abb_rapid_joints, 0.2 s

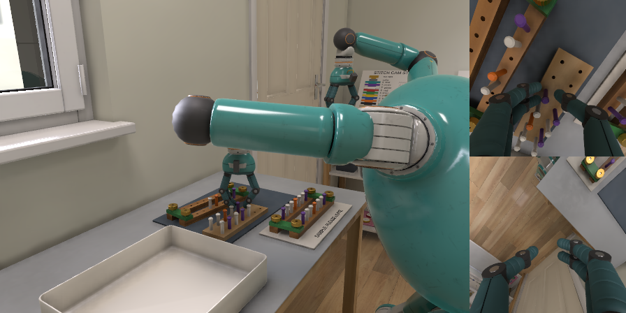R joints 118 112 -59 125 121 -105 0, 349 -348 252, -1 0 -100, 68 74 -1, 29, tips 0 -24 145, 12 23 147, -12 23 147. L joints 115 58 -84 110 -87 80 -80, 475 105 47, 0 1 -100, -92 -39 0, 19, tips 0 18 146, 12 -17 147, -12 -18 147. Torso joints 358. Base. Camera -55 900 445, 54 -80 -27, -83 -56 -2
T_ROB_R: MoveAbsJ [118.4,111.7,-59.1,125.4,121.0,-105.0,-0.1], vmax, fine, tool0;
T_ROB_R: g_MoveTo 29.3;
T_ROB_R: Set_thumb [0.0,-23.5,145.2];
T_ROB_R: Set_index [11.5,22.6,146.6];
T_ROB_R: Set_middle [-11.5,23.2,146.9];
T_ROB_L: MoveAbsJ [115.4,58.4,-83.9,110.0,-86.5,80.5,-80.2], vmax, fine, tool0;
T_ROB_L: g_MoveTo 18.9;
T_ROB_L: Set_thumb [0.0,18.5,145.9];
T_ROB_L: Set_index [11.5,-17.5,146.8];
T_ROB_L: Set_middle [-11.5,-17.5,146.6];
Set_torso [358.2];
Set_base [0.0,0.0,0.0];

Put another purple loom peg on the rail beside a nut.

T_ROB_R: g_MoveTo 29.6;
T_ROB_R: Set_thumb [0.0,-22.9,145.2];
T_ROB_R: Set_index [11.5,22.9,146.7];
T_ROB_R: Set_middle [-11.5,23.3,146.9];
T_ROB_L: MoveAbsJ [115.2,58.4,-83.9,110.0,-86.7,80.3,-80.1], vmax, fine, tool0;
T_ROB_L: g_MoveTo 19.0;
T_ROB_L: Set_thumb [0.0,19.2,145.6];
T_ROB_L: Set_index [11.5,-17.4,146.8];
T_ROB_L: Set_middle [-11.5,-17.4,146.7];
